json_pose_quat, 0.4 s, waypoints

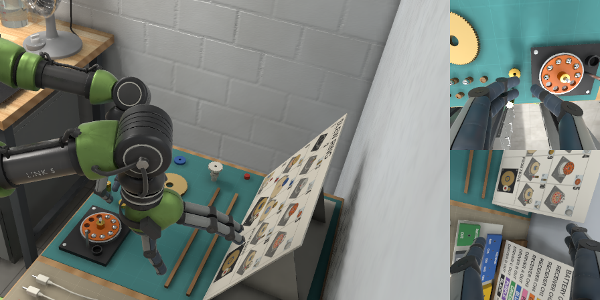R 639 -48 234, 59 19 -78, 75 23 62, 126, tips 0 -75 146, 12 74 147, -12 74 147. L 389 194 58, 0 0 -100, -25 -97 0, 18, tips 0 18 146, 12 -17 147, -12 -17 146. Camera 736 -551 854, -11 77 -62, 97 23 11
{"right": {"position": [0.639, -0.048, 0.234], "rotation": [0.193, 0.558, 0.761, 0.268], "gripper": 0.126, "thumb": [0.000, -0.075, 0.146], "index": [0.012, 0.074, 0.147], "middle": [-0.012, 0.074, 0.147]}, "left": {"position": [0.389, 0.194, 0.058], "rotation": [0.001, 0.992, -0.125, 0.002], "gripper": 0.018, "thumb": [0.000, 0.018, 0.146], "index": [0.012, -0.017, 0.147], "middle": [-0.012, -0.017, 0.146]}}

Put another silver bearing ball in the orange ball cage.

{"right": {"position": [0.639, -0.047, 0.234]}, "left": {"position": [0.392, 0.235, 0.060], "rotation": [0.000, 0.993, 0.121, 0.000], "gripper": 0.017, "thumb": [0.000, 0.018, 0.145], "index": [0.012, -0.017, 0.146], "middle": [-0.012, -0.017, 0.147]}}
